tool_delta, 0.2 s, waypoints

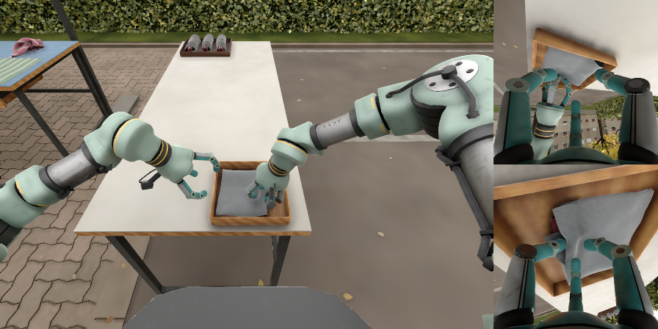R 44 566 439, -24 95 19, -75 -31 58, 32, tips 0 -25 145, 20 11 146, -21 12 145. L -117 473 418, 46 84 30, -77 21 60, 67, tips 0 42 147, 36 -20 147, -36 -21 147. Base. Head 0 45. Camera 1423, 0 71 70, 100 0 0

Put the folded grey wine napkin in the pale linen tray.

R501502501500500500495t500503501i498498501m502499501 L500500500500500500501t500500500i500500500m500500500 B500500500 E500500
